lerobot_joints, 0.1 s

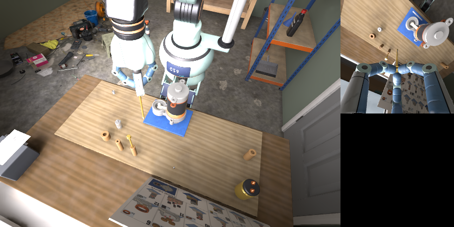R joints -3 18 76 -1 76 -92, 521 30 1115, 1 0 -100, -10 99 0, 7, tips 0 -11 132, 9 5 132, -10 6 132. Torso joints 251. Base. Camera 782 206 1438, -54 -17 -82, -36 93 4
{"j1.pos": -3.5, "j2.pos": 18.3, "j3.pos": 76.2, "j4.pos": -0.6, "j5.pos": 75.7, "j6.pos": -92.2, "grip.pos": 5, "thumb_x.pos": 0.0, "thumb_y.pos": -11.4, "thumb_z.pos": 131.8, "index_x.pos": 9.3, "index_y.pos": 5.4, "index_z.pos": 132.0, "middle_x.pos": -10.2, "middle_y.pos": 5.6, "middle_z.pos": 131.8, "t1.pos": 251.1, "forward.pos": 0.0, "left.pos": 0.0, "turn_left.pos": 0.0}

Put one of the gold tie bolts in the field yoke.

{"j1.pos": -6.9, "j2.pos": 13.8, "j3.pos": 79.4, "j4.pos": -1.2, "j5.pos": 77.4, "j6.pos": -114.2, "grip.pos": 0, "thumb_x.pos": 0.0, "thumb_y.pos": -4.6, "thumb_z.pos": 127.5, "index_x.pos": 1.2, "index_y.pos": -0.6, "index_z.pos": 125.0, "middle_x.pos": -1.3, "middle_y.pos": 0.5, "middle_z.pos": 124.7, "t1.pos": 251.1, "forward.pos": 0.0, "left.pos": 0.0, "turn_left.pos": 0.0}
